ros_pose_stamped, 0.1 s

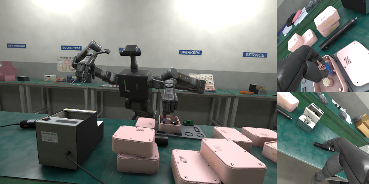R 572 -112 234, 0 0 -100, 98 18 0, 96, tips 15 -12 123, 21 106 124, 4 106 125, -13 107 122, -28 104 102. L 586 357 81, 0 0 -100, -98 -18 0, 6, tips 15 -32 124, 16 -61 124, 6 -44 74, -10 -40 65, -22 -39 59. Base. Camera 1221 432 303, -93 -32 -17, -33 94 5
right_pose: {position: {x: 0.5717, y: -0.1118, z: 0.2340}, orientation: {x: -0.642, y: -0.767, z: 0.000, w: 0.000}}
right_gripper: {position: 0.0960}
right_thumb: {thumb_x: 0.0150, thumb_y: -0.0121, thumb_z: 0.1231}
right_index: {index_x: 0.0211, index_y: 0.1057, index_z: 0.1242}
right_middle: {middle_x: 0.0040, middle_y: 0.1064, middle_z: 0.1253}
right_ring: {ring_x: -0.0125, ring_y: 0.1067, ring_z: 0.1216}
right_little: {little_x: -0.0282, little_y: 0.1044, little_z: 0.1022}
left_pose: {position: {x: 0.5860, y: 0.3572, z: 0.0812}, orientation: {x: -0.767, y: 0.642, z: -0.001, w: 0.001}}
left_gripper: {position: 0.0056}
left_thumb: {thumb_x: 0.0153, thumb_y: -0.0319, thumb_z: 0.1235}
left_index: {index_x: 0.0158, index_y: -0.0613, index_z: 0.1245}
left_middle: {middle_x: 0.0061, middle_y: -0.0437, middle_z: 0.0738}
left_ring: {ring_x: -0.0100, ring_y: -0.0400, ring_z: 0.0655}
left_little: {little_x: -0.0216, little_y: -0.0394, little_z: 0.0590}
base: {forward: 0.0000, left: 0.0000, turn_left: 0.000}

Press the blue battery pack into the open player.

right_pose: {position: {x: 0.5716, y: -0.1118, z: 0.2340}, orientation: {x: -0.642, y: -0.767, z: 0.000, w: 0.000}}
right_thumb: {thumb_x: 0.0149, thumb_y: -0.0120, thumb_z: 0.1231}
right_index: {index_x: 0.0211, index_y: 0.1056, index_z: 0.1242}
right_middle: {middle_x: 0.0039, middle_y: 0.1063, middle_z: 0.1253}
right_ring: {ring_x: -0.0126, ring_y: 0.1067, ring_z: 0.1216}
right_little: {little_x: -0.0282, little_y: 0.1043, little_z: 0.1022}
left_pose: {position: {x: 0.5858, y: 0.3574, z: 0.0803}, orientation: {x: -0.767, y: 0.642, z: -0.001, w: 0.001}}
left_gripper: {position: 0.0000}
left_thumb: {thumb_x: 0.0158, thumb_y: -0.0372, thumb_z: 0.1225}
left_index: {index_x: 0.0163, index_y: -0.0560, index_z: 0.1234}
left_middle: {middle_x: 0.0061, middle_y: -0.0437, middle_z: 0.0726}
left_ring: {ring_x: -0.0097, ring_y: -0.0401, ring_z: 0.0635}
left_little: {little_x: -0.0210, little_y: -0.0392, little_z: 0.0571}
base: {forward: 0.0001, left: 0.0000, turn_left: 0.000}
